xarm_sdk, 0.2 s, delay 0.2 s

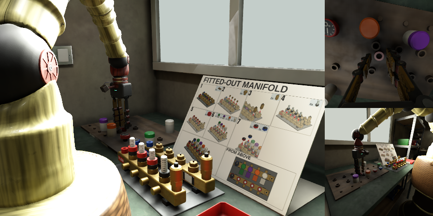R 331 661 895, 0 0 -100, -43 90 0, 39. Base. Camera 104 -442 1215, 34 91 -22, 93 -36 -3
arm.set_servo_cartesian([331.3, 661.3, 895.4, -179.9, -0.3, -154.4])
arm.set_gripper_position(248)
base.move(0.0, 0.0, 0.0)

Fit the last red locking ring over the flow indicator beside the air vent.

arm.set_servo_cartesian([332.9, 662.7, 880.9, -180.0, -0.2, -154.4])
base.move(0.0, -0.1, 0.0)
